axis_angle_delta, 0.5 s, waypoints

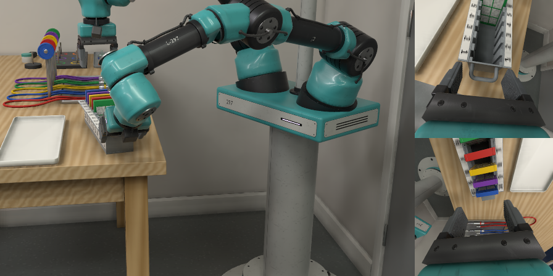R 675 -117 993, 0 0 -100, 95 -32 0, 73. L 774 158 881, -24 -75 -62, -95 31 0, 78. Camera 1469 1327 1315, -60 -73 -32, -78 63 1

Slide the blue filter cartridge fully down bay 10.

right position: -2.0 0.4 3.4; rotation: -0.38 0.90 0.19 0.1
left position: 0.7 1.9 4.9; rotation: 0.87 -0.14 -0.48 0.1
